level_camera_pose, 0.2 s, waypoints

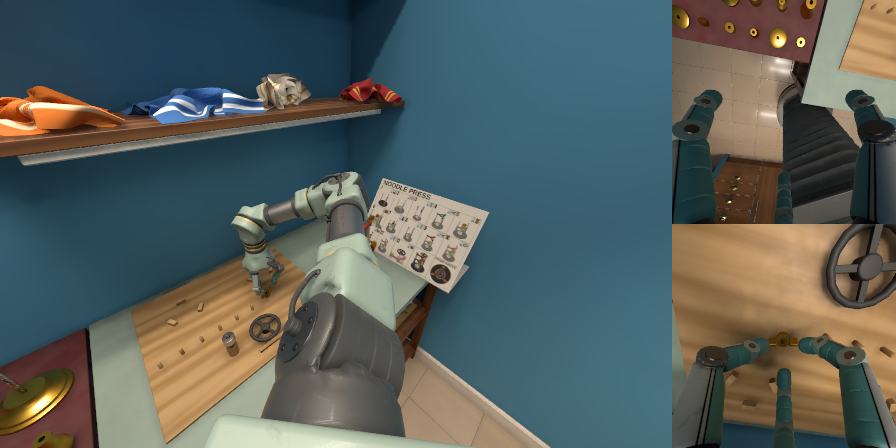R -232 573 538, 0 100 0, -88 0 -47, 40, tips 0 -28 146, 24 14 146, -24 14 147. L -421 308 -20, 0 100 0, 10 0 99, 142, tips 0 82 147, 71 -41 147, -71 -41 147. Base. Head -84 32. Camera 634, 0 53 85, 100 0 0
R442643384500600500412500453040t500500500i500500500m500500500 L395577245500600500510500599142t500500500i500500500m500500500 B500500500 E500500

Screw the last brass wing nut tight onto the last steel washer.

R442647384500600500412500453040
